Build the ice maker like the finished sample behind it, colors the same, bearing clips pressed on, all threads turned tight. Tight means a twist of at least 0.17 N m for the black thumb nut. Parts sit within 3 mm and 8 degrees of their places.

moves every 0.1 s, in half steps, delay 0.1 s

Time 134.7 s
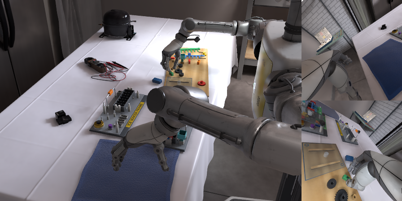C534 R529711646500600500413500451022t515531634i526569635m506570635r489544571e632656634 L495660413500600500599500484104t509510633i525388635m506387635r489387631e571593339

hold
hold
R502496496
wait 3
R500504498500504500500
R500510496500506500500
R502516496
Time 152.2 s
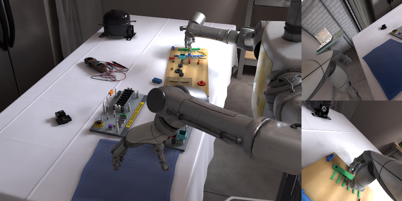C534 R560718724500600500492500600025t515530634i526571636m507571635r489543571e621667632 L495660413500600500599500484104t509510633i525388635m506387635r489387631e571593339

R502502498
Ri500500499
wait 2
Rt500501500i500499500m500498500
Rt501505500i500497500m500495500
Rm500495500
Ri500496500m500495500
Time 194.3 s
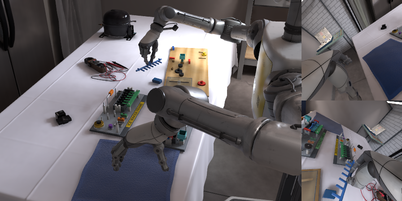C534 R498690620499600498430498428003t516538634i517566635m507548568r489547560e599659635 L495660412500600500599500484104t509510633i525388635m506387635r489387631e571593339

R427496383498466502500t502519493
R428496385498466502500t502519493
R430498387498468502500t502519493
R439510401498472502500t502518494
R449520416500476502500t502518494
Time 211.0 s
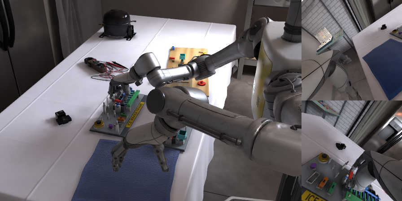C534 R466705559487599504406486531013t515531634i517571635m507549568r488547560e563688600 L495660412500600500599500484104t509510633i525388635m506387635r489387631e572593339

R502502502
R502506502502504500500
R502510502
R502510500500504500500
R502510500
R498506502
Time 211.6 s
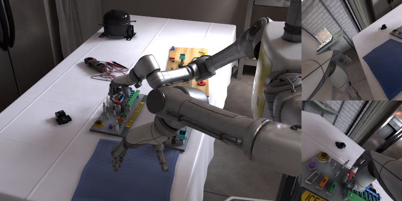C534 R466707559487599505407486533013t515531634i517571635m507549568r488547560e563689600 L495660412500600500599500484104t509510633i525388635m506387635r489387631e572593339

R494502503
R493500505498500496500
R496500504497500490500
R496502504494500483500
R498506504494500481500
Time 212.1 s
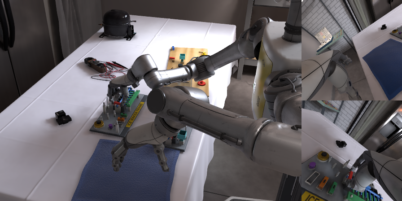C534 R465708559492600504406492534013t515530634i517570635m507549568r488547560e561689599 L495660412500600500599500484104t509510633i525388635m506387635r489387631e572593339

R500504504495500487500
hold
hold
R502498500t507538484i506464484
R502502500t507540481i506462481
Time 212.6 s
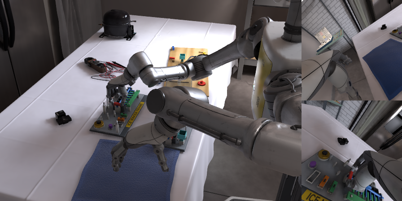C534 R465709559500600501406500534013t515530634i517571635m507549568r488547560e558687598 L495660412500600500599500484104t509510633i525388635m506387635r489387631e572593339

R502508500t508541481i507461481
R502512502t508541481
R502514502t508541481
R502518502t508541481
R502524502
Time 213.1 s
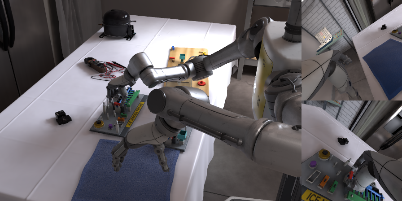C534 R465710559499600501406499534013t515531634i516571635m507549568r488547560e559688598 L495660412500600500599500484104t509510633i525388635m506387635r489387631e572593339

R500526502
R500530502t505540481i508460480
Rt505540481
Rt505541481
Rt505541482
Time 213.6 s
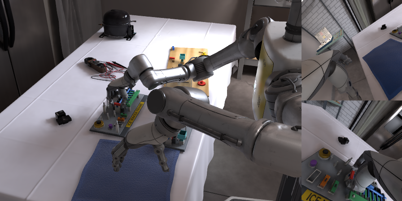C534 R464712559499600501406499534013t515530634i516569634m507548568r488547560e559688597 L495660412500600500599500484104t509510633i525388635m506387635r489387631e571593339

Rt505541482
R504518502t505541482
R504508502t505541482
R504498502t505541482e495492506
R502498502t505541482
Rt505541482
R504498502t505542481
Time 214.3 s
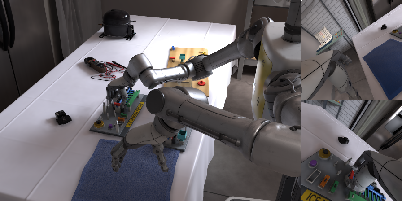C534 R464711559500600501406500534013t515529634i516569634m507548568r488547560e559687598 L495660412500600500599500484104t509510633i525388635m506387635r489387631e571593339

Rt505542481
Rt505541482
Rt505541482
Rt505541482
Rt505541482
Rt504534487i506468486
Rt501514497i502487497
Rt500499500i500501500
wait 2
Rt500499500i500500499
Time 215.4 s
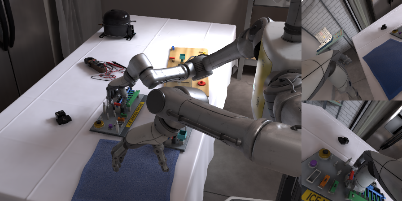C534 R465711559500600501406500534016t515528634i516572635m507548568r488547560e559687598 L495660412500600500599500484104t509510633i525388635m506387635r489387631e572593339

Rt500498500i500502500
Rt499493500i500506500m500499503r500499503
Rt499492500i500509501m500498507r500499505
R502498502t499492500i500509501m500498508r500499506
Ri500504500m499499508r501499506
Rt500499500i500499500m499501506r501499505
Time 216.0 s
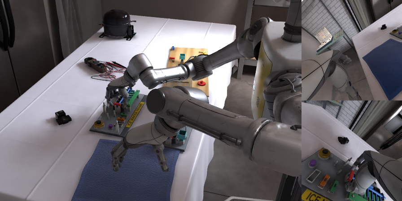C534 R465711559500600501406500534028t514520634i516582636m507546575r488546566e559687598 L495660412500600500599500484104t509510633i525388635m506387635r489387631e572593339

R502496500t500502501i500497500r501498504
R502484500r500498503
R502470502m500500501r500499502
R505452507t500502500
R510440517
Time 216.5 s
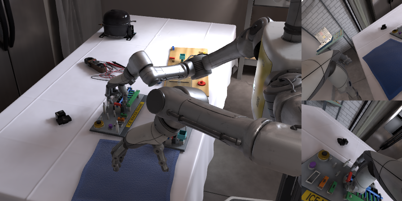C534 R465707559500600501406500534026t514521635i516580635m506547580r489543571e558686599 L495660412500600500599500484104t509510633i525388635m506387635r489387631e572593339

R527446547
R543464581500498498500
R556482607
R561492618498498500500e588480576
R563498620
